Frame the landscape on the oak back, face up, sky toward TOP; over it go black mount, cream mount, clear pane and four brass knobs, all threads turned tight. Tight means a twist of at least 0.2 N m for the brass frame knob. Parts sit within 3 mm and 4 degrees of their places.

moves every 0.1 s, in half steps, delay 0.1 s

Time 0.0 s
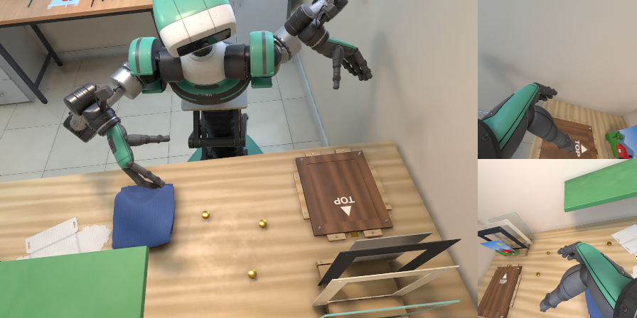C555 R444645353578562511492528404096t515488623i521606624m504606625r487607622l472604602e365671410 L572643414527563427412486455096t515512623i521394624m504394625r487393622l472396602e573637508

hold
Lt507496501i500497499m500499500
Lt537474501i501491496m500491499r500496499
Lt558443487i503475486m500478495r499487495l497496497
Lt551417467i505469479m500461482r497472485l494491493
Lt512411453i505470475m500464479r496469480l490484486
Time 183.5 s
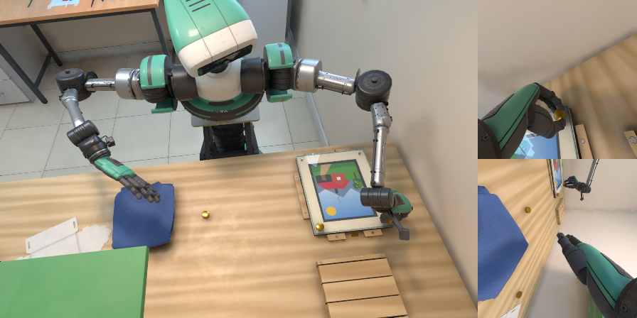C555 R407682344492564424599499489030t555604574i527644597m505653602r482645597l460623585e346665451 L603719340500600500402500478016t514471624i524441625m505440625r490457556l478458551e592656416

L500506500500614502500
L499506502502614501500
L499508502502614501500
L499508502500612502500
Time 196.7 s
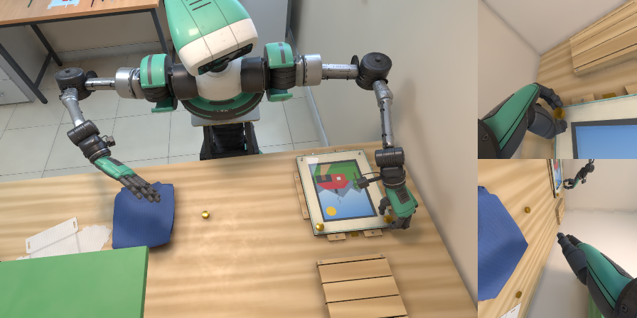C555 R407682343492564424599499489030t555604574i527644597m505653602r482645597l460623585e346664451 L602719341500600500447500585030t515476625i524431626m507431625r490459563l478460557e603665448

L502496500500388498500t500499500e484462411
L502498500501386498500r500500502l501500501
L504496499501386498500r500501501
L502500500501386498500r500501501e457480399
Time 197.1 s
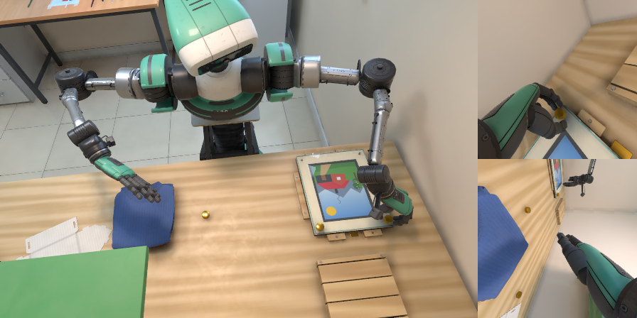C555 R407682343492564424599499489030t555604574i527644597m505653602r482645597l460623585e346664451 L602719340500600499402500521029t515475625i524431626m506431625r490459565l479460559e599658432

L502500501501386498500l500501501
L500500502502392500500e447496410
L498502500502428500500
hold
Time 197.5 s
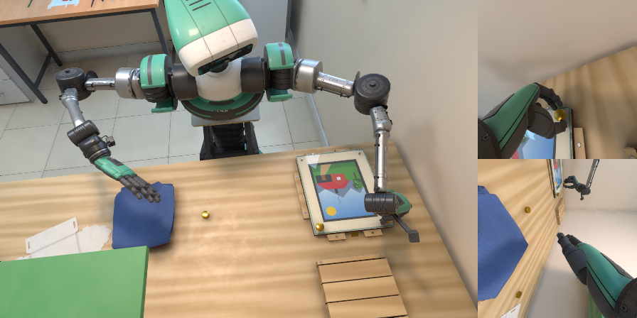C555 R407682343492564424599499489030t555604574i527644597m505653602r482645597l460623585e346664451 L603719340500600499416500446029t515475625i524431626m506431625r490460566l479461560e590656412

hold
hold
Lt500496500i500503500m500502500
Lt500494500i500506500m500505500
L500500500500502500500t500494499
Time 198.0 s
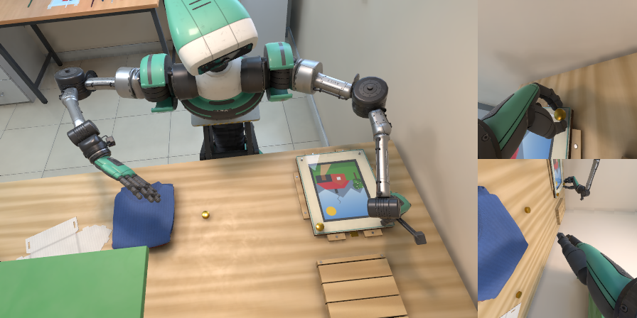C555 R407682343492564424599499489030t555604574i527644597m505653602r482645597l460623585e346664452 L603720340501600500418501442028t515474625i524431626m506432625r490460566l479461560e587656409

L500500502500510500500t500499499i500506499m500505500
L500500502500544502500i500506499m500505500
L500500502500582502500t500494498i499503499m500501499
L498500500500604502500t501484496i499505498m500504498r500500498l500499498
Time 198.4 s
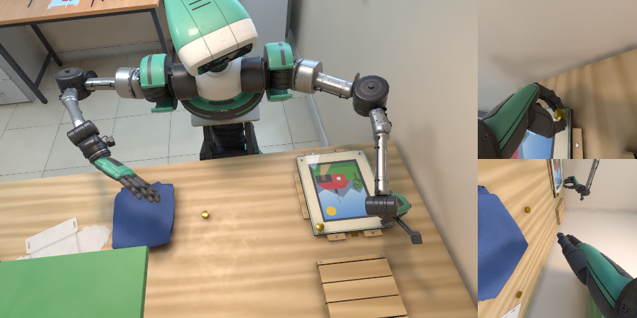C555 R407682343492564424599499489030t555604574i527644597m505653602r482645597l460623585e346664452 L603720340500600500411500454020t515473624i524438625m506437625r490460566l479461560e589656412

L498500500500612502500t501476493i498507497m499507496r500500497l501500497
L499500502500612502500t501476492i499510497m499509496
L499500502500612500500r500500497l501499497
L500502502500612502500t500479493m500510496r500500497l501499497
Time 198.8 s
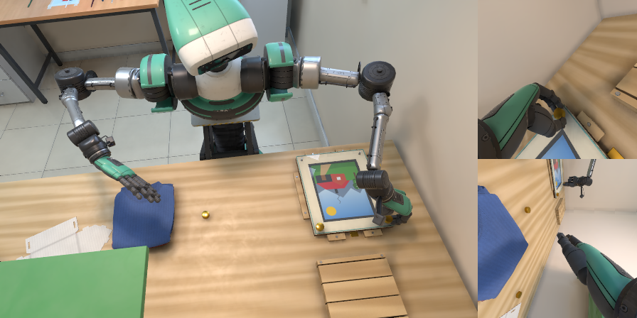C555 R407682343492564424599499489030t555604574i527644597m505653602r482645597l460623585e346664452 L602719340500600500404500529017t517469624i524438625m506437625r490460563l479461557e599659431

L500502502500612502500
L500502502499604502500t499480493r500500497l500500498
L500502502499598502500
L500502502500594502500r500499497l500500498
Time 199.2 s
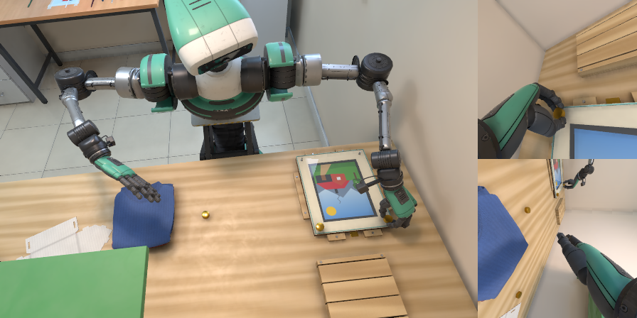C555 R407682344492564424599499489030t555604574i527644597m505653602r482645597l460623585e346664452 L602719341501600500454500589016t516468624i525438625m506436625r490460560l479460554e603664447

L500504502500590502500
L502502501500588502500
L502502501500588502500r499499499l500499499
L502502501500592502500
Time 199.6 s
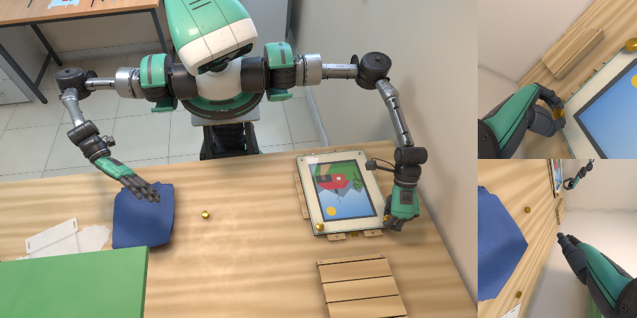C555 R407682344492564424599499489030t555604574i527644597m505653602r482645597l460623585e346664452 L602719341501600500518500598016t516468624i525439625m506436625r490459558l479460552e603665448

L502502501500600502500e489482420
L502502500500596502500m500511495r500499499l500499499
L500500498500560500500
hold
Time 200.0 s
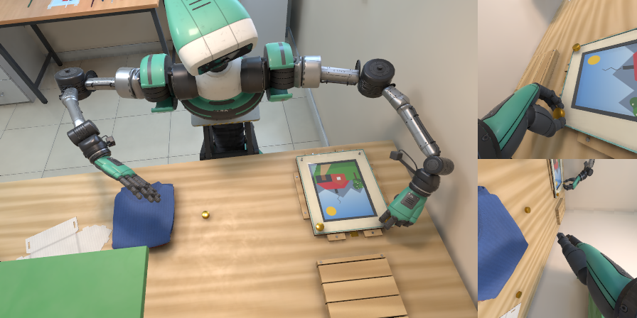C555 R407682344492564424599499489030t555604574i527644597m505653602r482645597l460623585e346664452 L602719341500600499576500565016t516468624i525439625m506436625r490458557l478459552e600662434

hold
Lt500480493m500510496r500499499
Lt499486496i498506498m500507498
Lt499487496m500506498
Lt500494498i499502499m500503499
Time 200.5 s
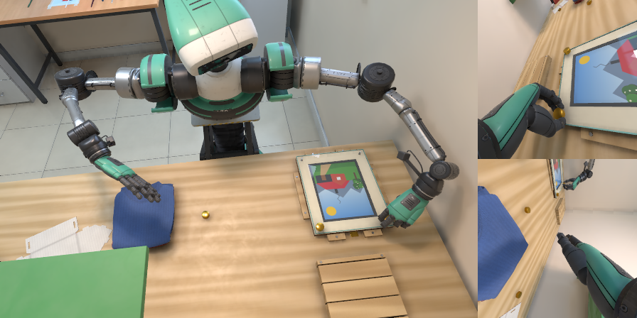C555 R407682344492564424599499489030t555604574i527644597m505653602r482645597l460623585e346664452 L602720341500600499581500558016t516469624i525439625m507437624r490457556l478458551e599662431

L500502500500496500500t500499500i501500500m500500499r500501500
L500502500500466500500t500501500i501499500m500499500
L502500501502426500500t500501500i500498500m500498500
L500498502500406500500t500501499i500497500m500498500
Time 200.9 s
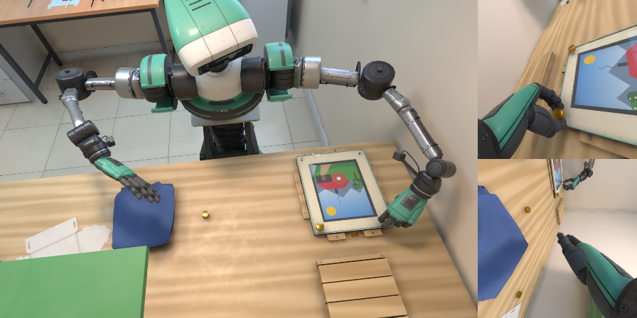C555 R407682343492564424599499489030t555604574i527644597m505653602r482645597l460623585e346664452 L602720341500600500571500571020t515471624i525438625m507435625r490458556l478458551e600662434

L500496502498404499500t501503500i500496500m500497500
L500496500498408499500i500496500m500497500
L498498499500410500500
L498498499500410500500t500501500i499497500m499500500r500501504l500501503
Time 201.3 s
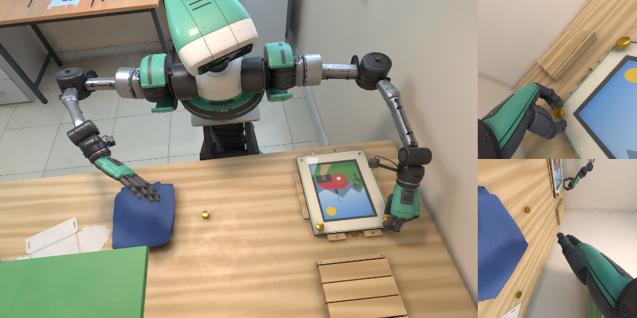C555 R407682344492564424599499489030t555604574i527644597m505653602r482645597l460623585e346664451 L602719341500600500511500599027t516474624i525433625m507431625r490458556l478458551e603665448

L500498498498408499500m500501500
L502498500498406499500t499501500i499499500r500501507l501502506
L502498500500400498500m500500501r500501505l500501503
L501498498501392498500m500499500r500501504l500500503e493472430
